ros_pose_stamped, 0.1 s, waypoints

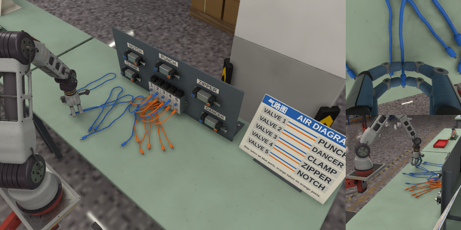R 665 301 38, -5 4 -100, -37 -93 -2, 0, tips 19 -9 130, 18 7 129, -18 11 131, -18 -12 131. Base. Camera 278 -740 1089, 50 45 -74, 65 -76 -2
pose: {position: {x: 0.6649, y: 0.3005, z: 0.0385}, orientation: {x: -0.981, y: 0.190, z: 0.029, w: 0.017}}
gripper: {position: 0.0000}
thumb: {thumb_x: 0.0185, thumb_y: -0.0087, thumb_z: 0.1299}
index: {index_x: 0.0184, index_y: 0.0073, index_z: 0.1292}
middle: {middle_x: -0.0184, middle_y: 0.0112, middle_z: 0.1313}
ring: {ring_x: -0.0184, ring_y: -0.0120, ring_z: 0.1307}
base: {forward: 0.0000, left: 0.0000, turn_left: 0.000}

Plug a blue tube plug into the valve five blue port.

pose: {position: {x: 0.6650, y: 0.3005, z: 0.0383}, orientation: {x: -0.981, y: 0.190, z: 0.029, w: 0.017}}
thumb: {thumb_x: 0.0185, thumb_y: 0.0003, thumb_z: 0.1249}
index: {index_x: 0.0184, index_y: -0.0057, index_z: 0.1222}
middle: {middle_x: -0.0184, middle_y: -0.0038, middle_z: 0.1216}
ring: {ring_x: -0.0184, ring_y: 0.0038, ring_z: 0.1212}
base: {forward: 0.0006, left: 0.0000, turn_left: 0.000}
